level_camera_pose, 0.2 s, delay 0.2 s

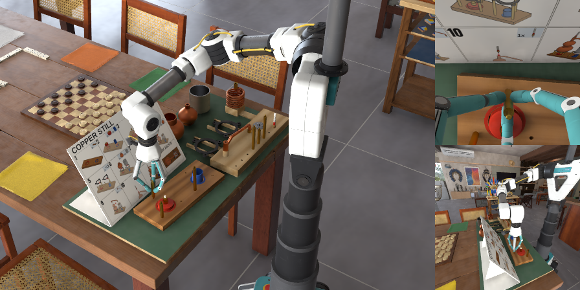R -214 1416 1528, 1 100 0, 90 -1 44, 7, tips 0 -9 199, 9 6 200, -10 5 200. Base. Camera 1496, 0 63 78, 100 0 0
R446854632501600500590499544007t500500500i500500500m500500500 B500500500

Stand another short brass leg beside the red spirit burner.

R447856632501600500590499544000t500506498i490495496m510495496
